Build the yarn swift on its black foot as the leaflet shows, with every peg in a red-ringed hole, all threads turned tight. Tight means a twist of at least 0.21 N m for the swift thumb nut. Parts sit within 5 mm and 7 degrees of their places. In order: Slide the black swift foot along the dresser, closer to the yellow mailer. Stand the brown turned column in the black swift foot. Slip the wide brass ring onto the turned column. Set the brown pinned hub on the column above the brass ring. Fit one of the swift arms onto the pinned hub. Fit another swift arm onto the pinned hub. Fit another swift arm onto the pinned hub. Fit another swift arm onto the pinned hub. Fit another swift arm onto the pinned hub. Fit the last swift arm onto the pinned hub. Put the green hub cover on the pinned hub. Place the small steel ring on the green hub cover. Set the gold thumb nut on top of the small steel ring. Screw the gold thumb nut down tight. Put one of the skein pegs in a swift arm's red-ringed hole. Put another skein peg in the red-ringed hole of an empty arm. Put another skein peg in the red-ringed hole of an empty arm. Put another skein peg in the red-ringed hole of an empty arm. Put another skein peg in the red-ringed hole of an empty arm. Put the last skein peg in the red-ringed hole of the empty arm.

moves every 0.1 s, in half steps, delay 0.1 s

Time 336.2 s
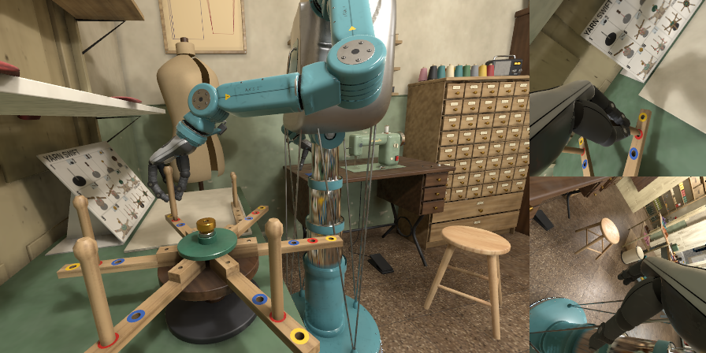C513 R553563539497596472600504503096t515488623i521606624m504606625e570476589 L446542384497600496600503495001t515465624i522455624m506442625e541485366

hold
Lt502492498
Lm500501500
hold
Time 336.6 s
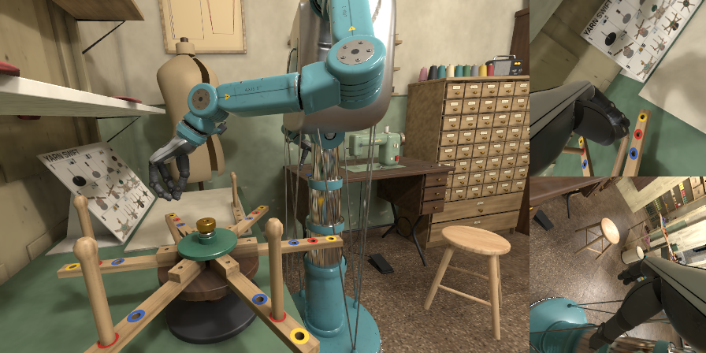C513 R553563539497596472600504503096t515488623i521606624m504606625e570476589 L446542384498600496600502495000t514462623i522455624m506448623e541485366

Lt502492498
Lt502491497i500501499m500501500
L500498500t502498500i501497501m500498502
L500492500t501499500
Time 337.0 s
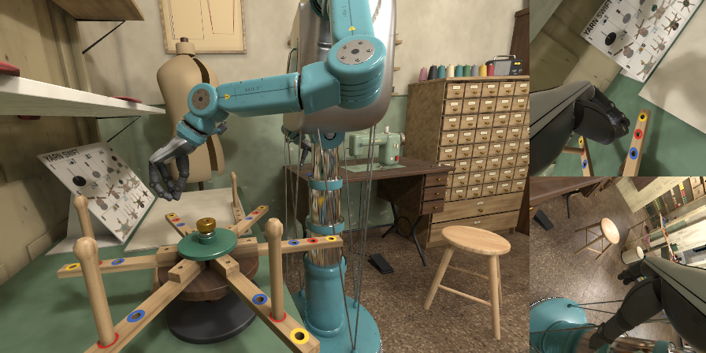C513 R553563539497596472600504503096t515488623i521606624m504606625e570476589 L446542384498600496600502495000t514461623i522454624m506449623e541485366

L498488496i501497501m500499501
L492490490498500500500
L484494489
L486498488
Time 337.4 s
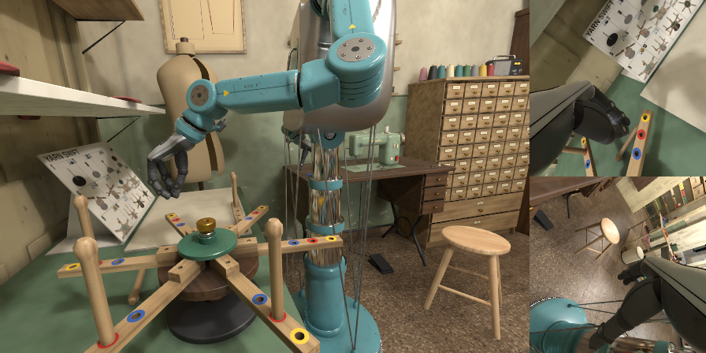C513 R553563539497596472600504503096t515488623i521606624m504606625e570476589 L445540383497600495600502495000t514462624i523453625m506447625e540484365

L490500492t501497499i500499500
L494500496
hold
L500500500
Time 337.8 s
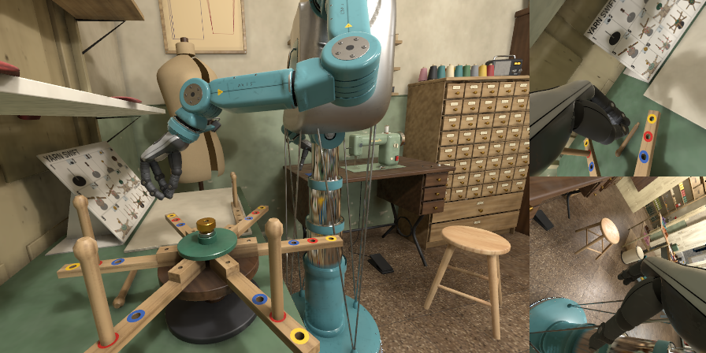C513 R553563539497596472600504503096t515488623i521606624m504606625e570476589 L443540382498600495600502495000t514462624i523454624m506447625e538484365

hold
hold
hold
hold
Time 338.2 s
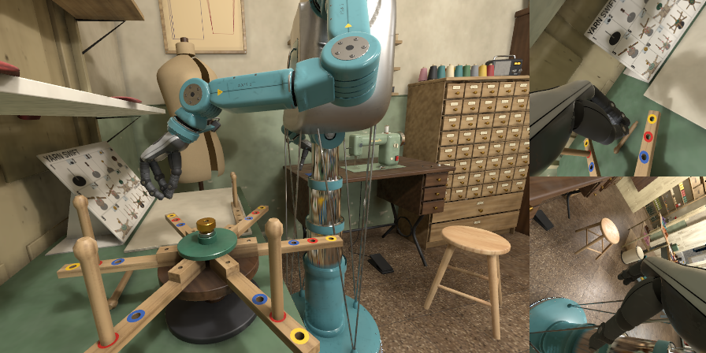C513 R553563539497596472600504503096t515488623i521606624m504606625e570476589 L443540382497600495600502495000t514462624i522454624m506447625e538484365

hold
Lt501498500i501496501
Lt501506502i502489503m499505495
Lt501524504i501465505m499513479
Lt500532502i498452502m500512462
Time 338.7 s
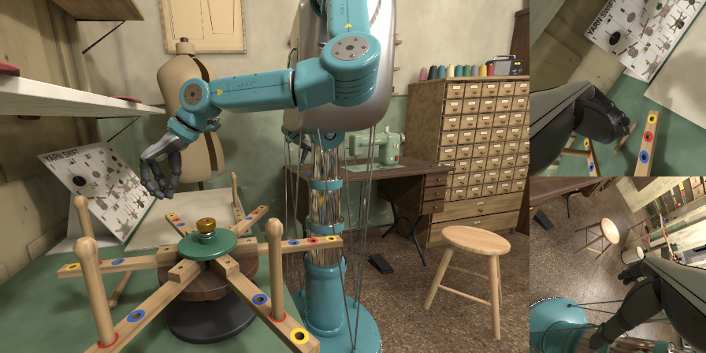C513 R553563539497596472600504503096t515488623i521606624m504606625e570476589 L443540382497600495600502495000t514465625i523450626m505451621e538484365

Lt501537499i494457499m501503459
Lt501528496i494474496m501497474
Lt501520496i495482495
Li497489496m500499496
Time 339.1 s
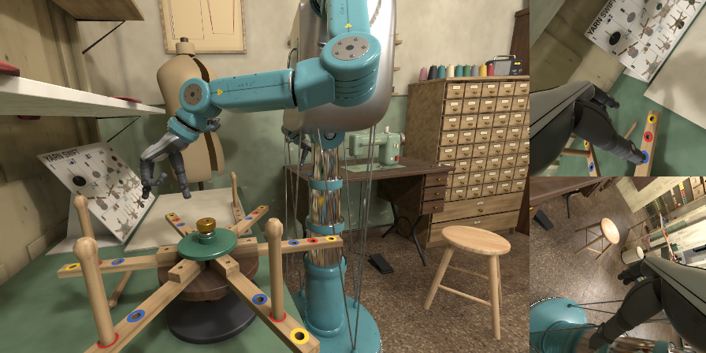C513 R553563539497596472600504503096t515488623i521606624m504606625e570476589 L443540382497600495600502495063t516508624i518403627m506457577e538484365

Lm500499498
hold
L504502500t499495501i499504500
L512504498502498500500t499489501i499509500
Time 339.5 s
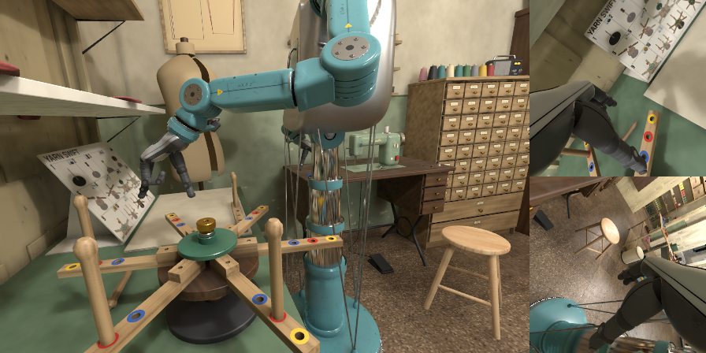C513 R553563539497596472600504503096t515488623i521606624m504606625e570476589 L443540382497600495600502495070t515512623i516399625m506457575e538484365

L528506497504494500500t500487501i500510500
L550510494506488498500t500489499i500506498
L570516492508484498500t500490493i500507490
L588522489512480500500t500488486i500511483
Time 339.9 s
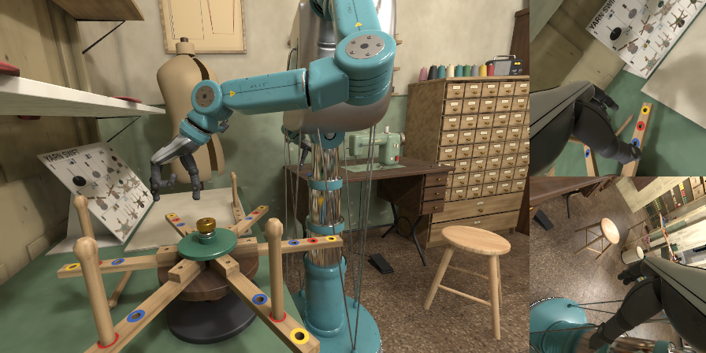C513 R553563539497596472600504503096t515488623i521606624m504606625e570476589 L451541381498600498600502501049t515497624i515411625m506456575e544484364

L596524491512480500500t501489484i501511484
L588522491510480498500t501491488i501510491
L568516494508484498500t501489494i501510497
L544512495506490500500t501490498i501506500
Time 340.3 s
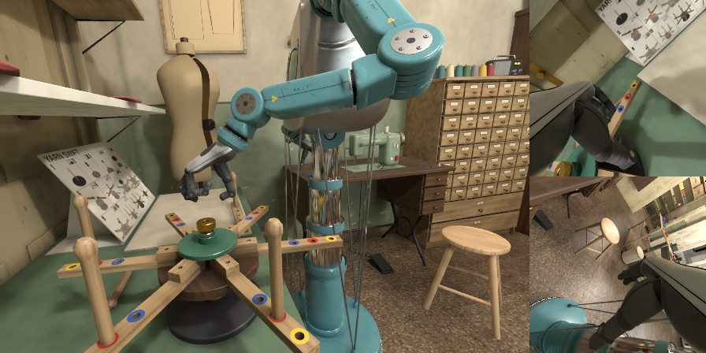C513 R553564539497596472600504503096t515488623i521606624m504606625e570476589 L471546379499600507599500517025t516482607i516427608m506456575e565482365

L524508497504494500500t501496500i501505500
L512504500i500504500
Lt500501500i500503500
Lt500498500
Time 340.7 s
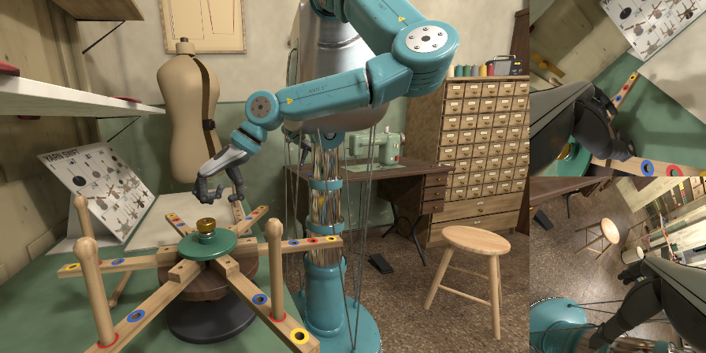C513 R553563539497596472600504503096t515488623i521606624m504606625e570476589 L474547379498600509598500519018t517477607i517432608m506457575e568481366

Lt500496500
Lt500499499i501502499m500500499
Lt500499500i500501500
Lt500500499i500501499
Lt500497499i500503499m500500499 B501507493
